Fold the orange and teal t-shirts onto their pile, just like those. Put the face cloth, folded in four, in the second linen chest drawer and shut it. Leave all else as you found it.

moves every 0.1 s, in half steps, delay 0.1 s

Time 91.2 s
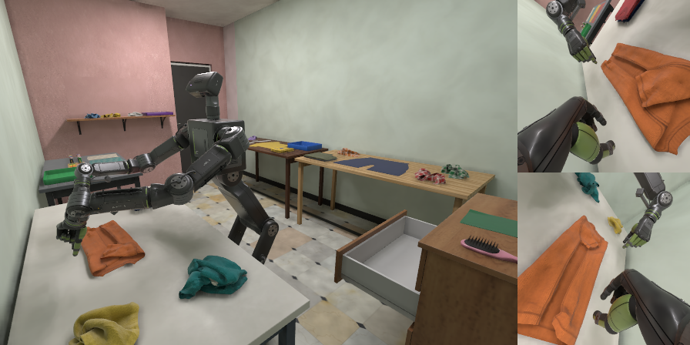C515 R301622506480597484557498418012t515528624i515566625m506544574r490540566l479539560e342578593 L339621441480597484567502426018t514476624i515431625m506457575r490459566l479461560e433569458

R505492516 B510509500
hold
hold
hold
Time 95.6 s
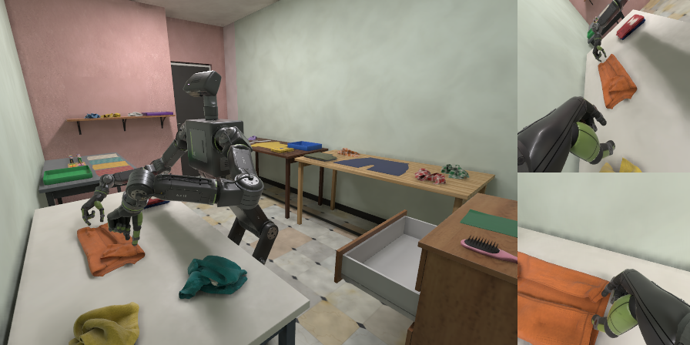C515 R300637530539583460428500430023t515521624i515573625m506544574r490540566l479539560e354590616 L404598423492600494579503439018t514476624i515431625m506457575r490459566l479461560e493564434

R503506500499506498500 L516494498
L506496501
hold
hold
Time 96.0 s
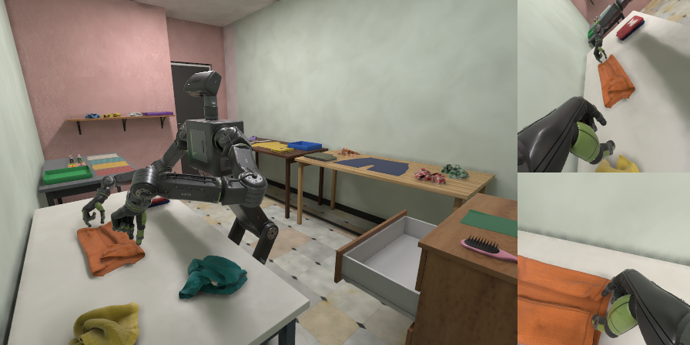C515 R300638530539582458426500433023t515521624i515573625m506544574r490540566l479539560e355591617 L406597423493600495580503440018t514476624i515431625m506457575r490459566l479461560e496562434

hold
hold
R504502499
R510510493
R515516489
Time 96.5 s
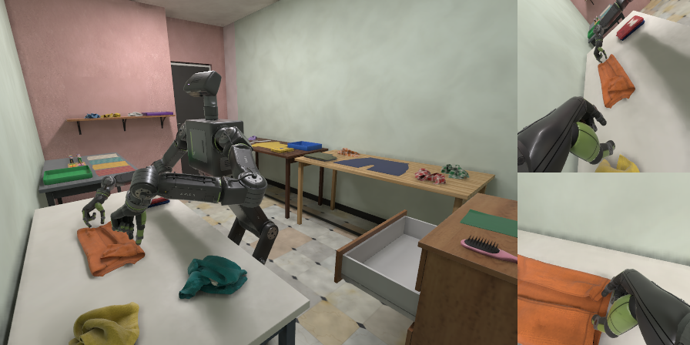C515 R301639529539582458426500433023t515521624i515573625m506544574r490540566l479539560e355591616 L406597423493600495580503440018t514476624i515431625m506457575r490459566l479461560e495562434

R515518487
R513514491
R505508496
R503506500
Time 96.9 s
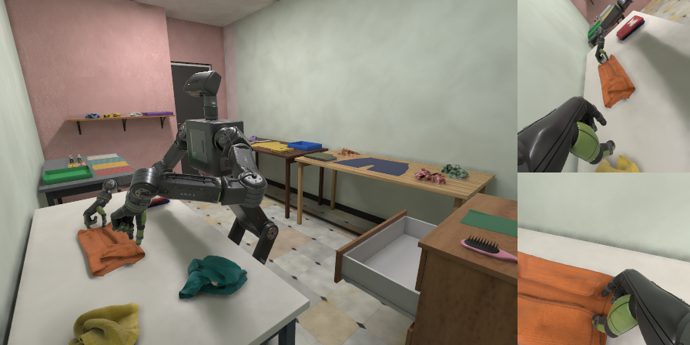C515 R303642527539582458426500433022t515521624i515573625m506544574r490540566l479539560e357593615 L406597423493600495580503440018t514476624i515431625m506457575r490459566l479461560e495562434

R501506502
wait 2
Rt498500500
Rt497500500i499501500
R504506502
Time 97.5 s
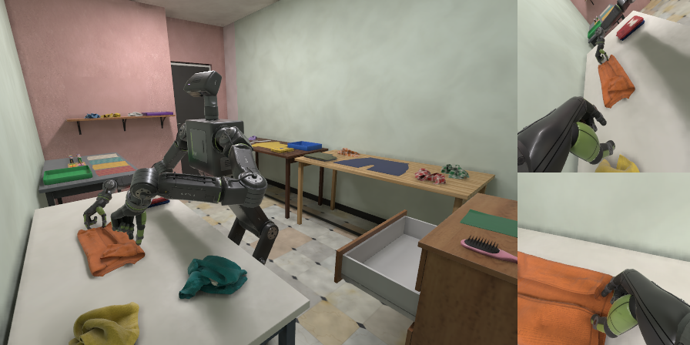C515 R303642527539582458426500433023t516520624i515573625m506544574r490540566l479539560e357593614 L406597423493600495580503440018t514476624i515431625m506457575r490459566l479461560e495562434

hold
Rt497500500i500502500
hold
Rt496500500
Rt498505500i499496500
R503504500t499505500i500496500
Ri500496500
Rt498505500i500495500
hold
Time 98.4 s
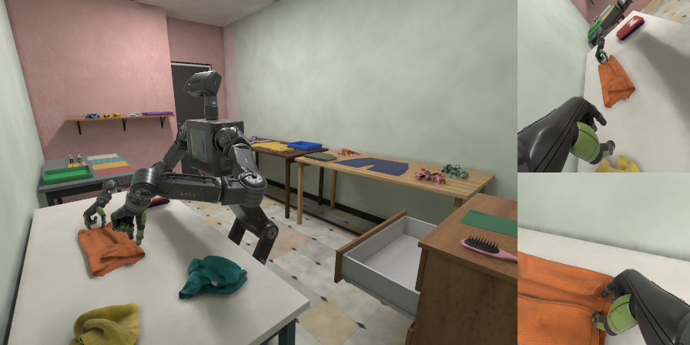C515 R303642527539582458426500433018t517524625i515570625m506544574r490540566l479539560e357593614 L406597423493600495580503440018t514476624i515431625m506457575r490459566l479461560e495562434

Rt498505500i500495500
R502506503t498505500i500495500
Rt498505500i500495500
Rt498506500i500495500
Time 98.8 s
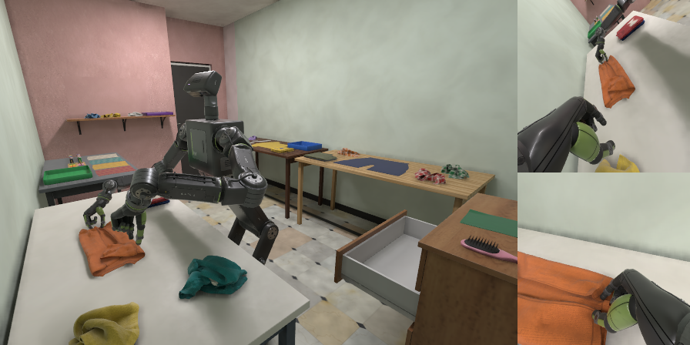C515 R303643527539582458426500433011t517528625i515565626m506544574r490540566l479539560e357593614 L406597423493600495580503440018t514476624i515431625m506457575r490459566l479461560e495562434

Rt497506499i500495500
Rt497506499i500494500
Rt497506500i500494500
R504504502i501494500
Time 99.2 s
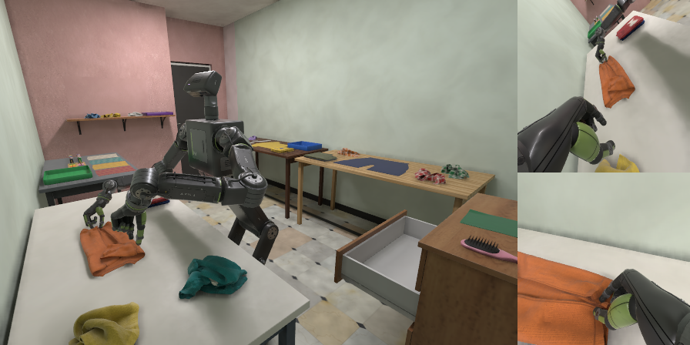C515 R303643527538582458426500433003t517534625i516559626m506544574r490540566l479539560e357593614 L406597423493600495580503440018t514476624i515431625m506457575r490459566l479461560e495562434

Rt498506499i501493499
Rt498508499i501492499
Rt498504499i501492498
Rt499517494i503483494m500500499r500500499l500500499
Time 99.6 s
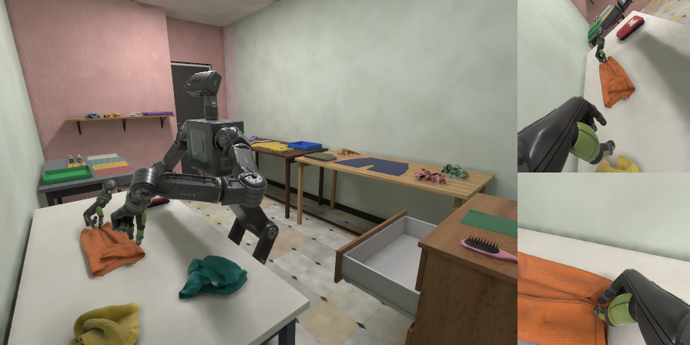C515 R303642527538582458426500433000t517536626i516556627m506544574r490540566l479539560e357593615 L406597423493600495580503440018t514476624i515431625m506457575r490459566l479461560e495562434

Rt501532486i506468485m500500497r500500497l501500497
Rt503542477i508460475
Ri508460475m500500497r500500497l501500497
Rm500500497r500500497l501500497
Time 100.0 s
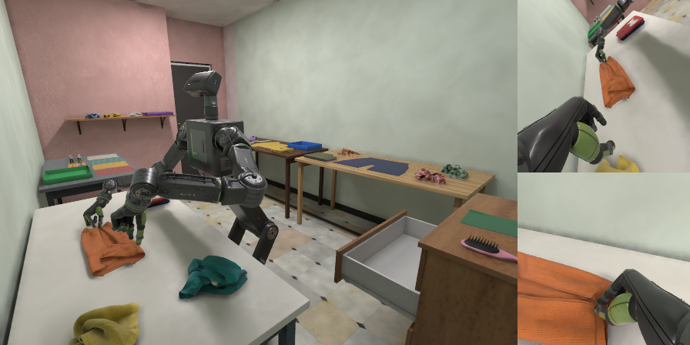C515 R303642527538582458426500433000t518538625i517553626m506544571r490540564l479539557e357593615 L406597423493600495580503440018t514476624i515431625m506457575r490459566l479461560e495562434

R502506503m500500497r500500497
Rm500500497r500500497l500500498
Rm500500497r500500497l500500498
Ri509460475m500500497l500500498
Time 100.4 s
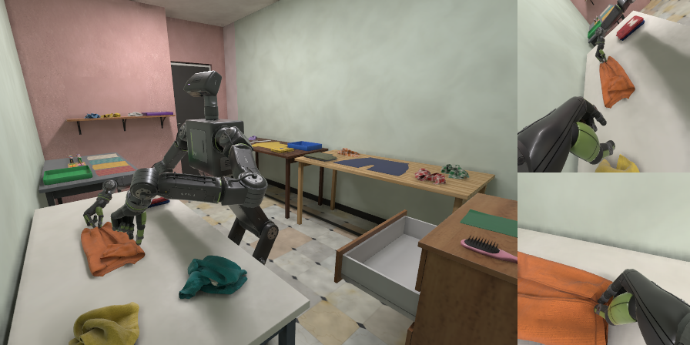C515 R303643527538582457426500433000t518538625i517553626m506544567r490540560l479539554e357593614 L406597423493600495580503440018t514476624i515431625m506457575r490459566l479461560e495562434

Rm500500497r500501498l500501498
Rm500500497
R502504503m500501498r500501499
Rr499501499l500501499
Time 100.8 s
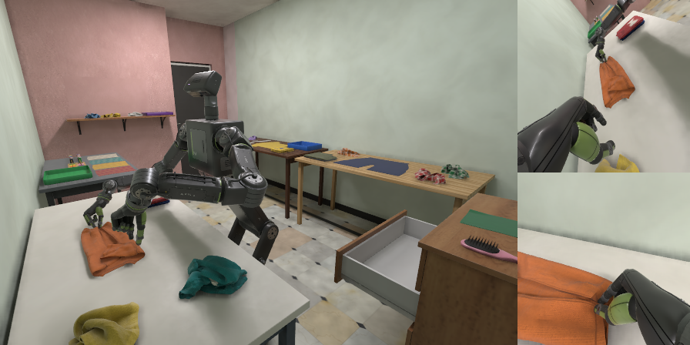C515 R303642527538582457426500433000t518538625i516553626m506544564r490540558l479540552e357593614 L406597423493600495580503440018t514476624i515431625m506457575r490459566l479461560e495562434

hold
Rr500501499l500501499
R502506503r500502499
hold
hold
R502504503
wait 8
R506494498501500502500
R510480493505500504500
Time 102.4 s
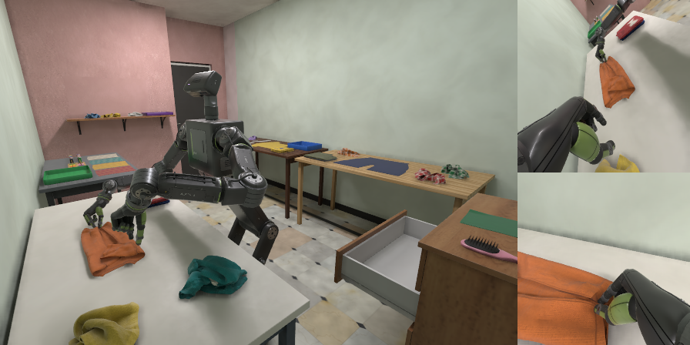C515 R303642527538582458426500433000t518538625i516553626m506545563r490543556l478542551e357593615 L406597423493600495580503440018t514476624i515431625m506457575r490459566l479461560e495562434

R513470491506500505500
R513464488505500506500
R517462485506500505500
R518458484508500507500
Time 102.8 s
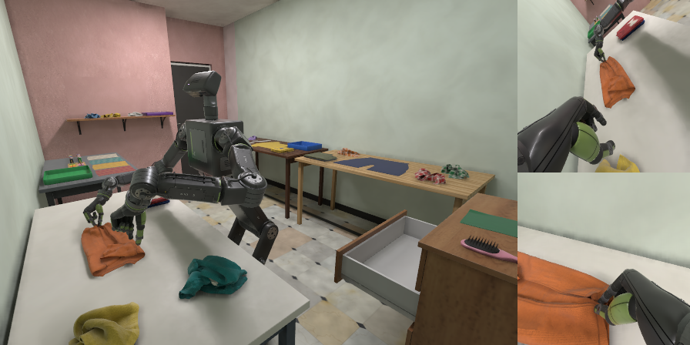C515 R305638525536585461426500433000t518538625i516553626m506545563r490543556l478542551e356592617 L406597423493600495580503440018t514476624i515431625m506457575r490459566l479461560e495562434

R519458481508500507500
R520458480508500507500
R522456479508500507500
R523456478509500509500
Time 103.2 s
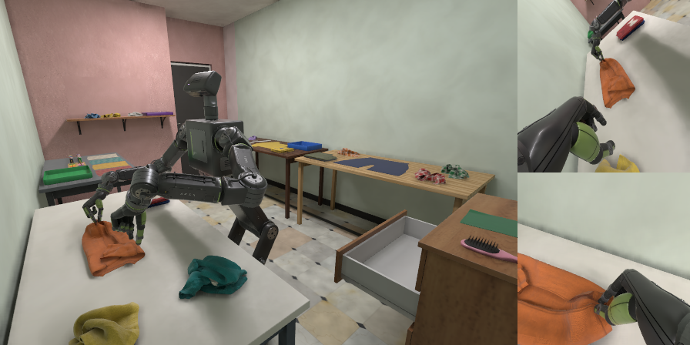C515 R309629521531589466426500433000t518538625i516553626m506545563r490543556l478542551e354590617 L406597423493600495580503440018t514476624i515431625m506457575r490459566l479461560e495562434

R524458475509498509500
R526458474509498509500
R529460472510500507500
R530460470511500509500
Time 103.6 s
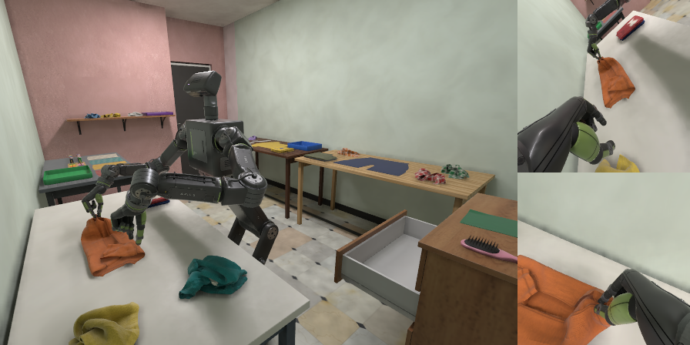C515 R314621515526592472426500432000t518538625i516553626m506545563r490543556l478542551e352588614 L406597423493600495580503440018t514476624i515431625m506457575r490459566l479461560e495562434

R529460472513500511500
R529464472511500512500
R530466470510500510500
R530466470510500507500
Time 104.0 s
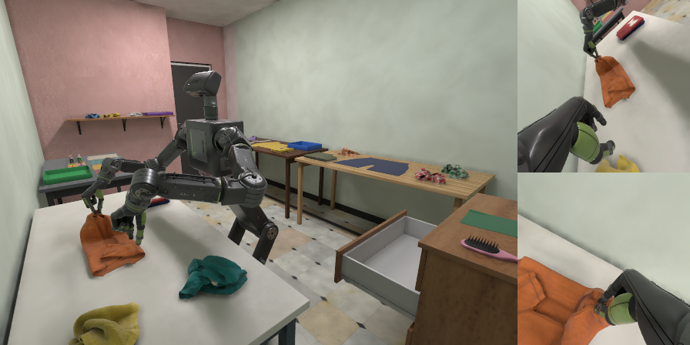C515 R319613509518596480426500433000t518538625i516553626m506545563r490543556l478542551e349588606 L406597423493600495580503440018t514476624i515431625m506457575r490459566l479461560e495562434

R529468472510500507500
R529472472510500510500
R526476474509500509500
R524478475508500507500
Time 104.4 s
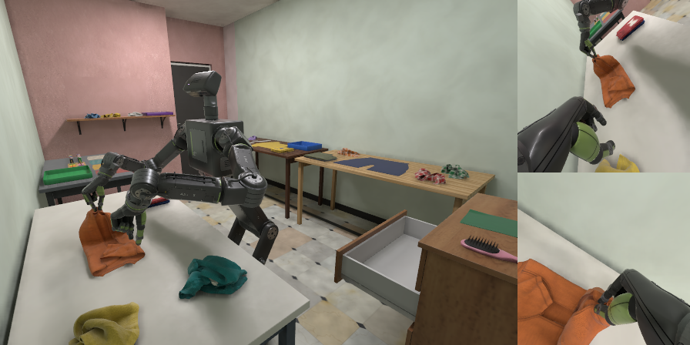C515 R325607503512599488426500433000t518538625i516553626m506545563r490543556l478542551e347587597 L406597423493600495580503440018t514476624i515431625m506457575r490459566l479461560e495562434

R523480478508500507500
R521482482506500505500
R513488491
R504496499501500502500
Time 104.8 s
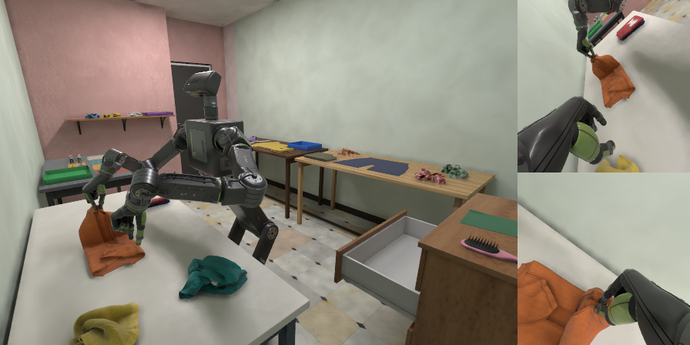C515 R330603497507600493426500433000t518538625i516553626m506545563r490543556l478542551e346586588 L406597423493600495580503440018t514476624i515431625m506457575r490459566l479461560e495562434

R501498502
hold
R500498503
hold
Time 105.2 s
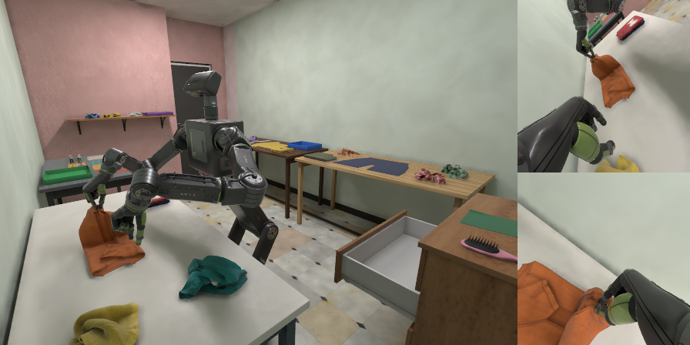C515 R331602497506600494426500433000t518538625i516553626m506545563r490543556l478542551e346585587 L406597423493600495580503440018t514476624i515431625m506457575r490459566l479461560e495562434

hold
hold
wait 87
R506500495504500502500
R513502488508500507500
